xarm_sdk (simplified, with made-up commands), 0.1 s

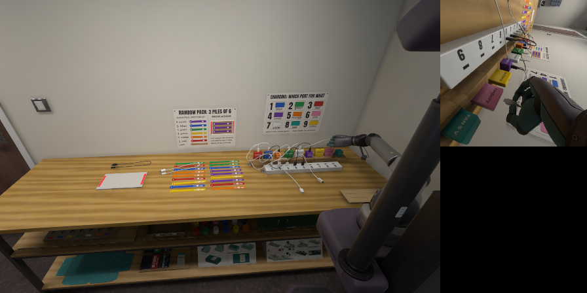R 781 -194 135, 86 9 -51, -11 99 0, 2, tips 18 35 106, 18 59 108, 7 45 63, -10 43 56, -22 42 51. Base. Camera -382 535 823, 85 1 -52, 0 -100 0
arm.set_servo_cartesian([781.3, -194.1, 134.6, -179.7, 59.6, -173.6])
arm.set_gripper_position(13)
arm.move_thumb(18.3, 35.0, 106.2)
arm.move_index(18.1, 58.5, 108.5)
arm.move_middle(6.7, 44.6, 62.7)
arm.move_ring(-10.0, 43.1, 55.8)
arm.move_little(-22.0, 42.0, 51.1)
base.move(0.0, 0.0, 0.0)

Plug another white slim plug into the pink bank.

arm.set_servo_cartesian([782.3, -195.1, 127.4, -178.3, 59.7, -173.8])
arm.set_gripper_position(0)
arm.move_thumb(19.7, 51.7, 95.3)
arm.move_index(22.7, 40.6, 95.6)
arm.move_ring(-10.1, 43.3, 55.6)
arm.move_little(-21.6, 42.1, 51.2)
base.move(0.1, 0.0, 0.0)
